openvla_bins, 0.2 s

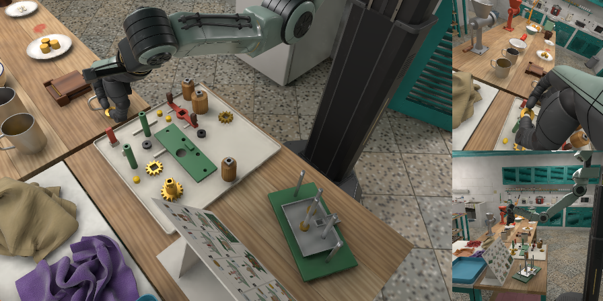R -255 -85 695, -20 72 66, -61 -62 49, 9, tips 23 36 129, 25 73 131, 8 54 76, -14 52 68. Base. Camera 823, 0 -61 -79

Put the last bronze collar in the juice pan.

156 140 128 128 125 128 0 128 128 128 128 128 128 128 128 128 128 128 128 128 128 128
